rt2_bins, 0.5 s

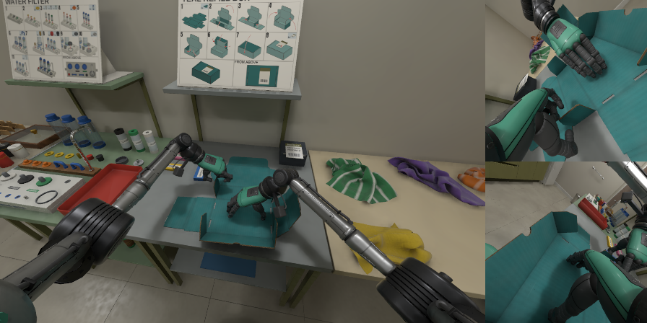R 459 18 15, 2 3 -100, 4 100 3, 96, tips 16 -10 122, 21 106 124, 4 108 125, -13 107 122, -28 103 103. L 592 141 42, 17 -2 -99, 2 100 -2, 28, tips 16 -17 107, 16 -77 107, 6 -43 74, -10 -40 66, -21 -39 60. Base. Head 4 38. Camera 97 5 561, 77 6 -63, 7 -100 0

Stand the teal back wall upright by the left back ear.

0 128 128 128 128 128 128 0 128 128 128 128 128 128 127 126 127 128 128 128 128 128 128 132 131 124 131 127 127 180 128 128 128 128 128 128 128 128 128 128 128 128 128 128 128 128 128 128 128 128
